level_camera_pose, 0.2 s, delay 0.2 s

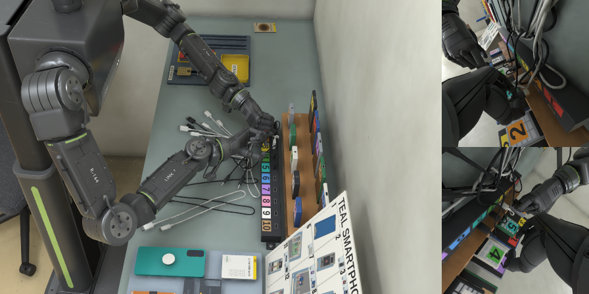R 131 1004 990, 97 14 -22, 22 0 98, 13, tips 14 21 91, 14 58 91, 5 37 63, -9 34 55, -18 32 50. L 164 1039 1112, 92 38 -4, 5 0 100, 4, tips 15 -28 91, 15 -50 92, 5 -38 53, -9 -36 47, -18 -35 43. Base. Camera 1109, 0 71 71, 100 0 0
R533751498597514478522500598013t500500500i500500500m500500500r500500500l500500500 L541760528592538496505500600004t500500500i500500500m500500500r500500500l500500500 B500500500

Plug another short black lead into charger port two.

Rt500499500 L541762528594534496504502600000t500494498i501507497
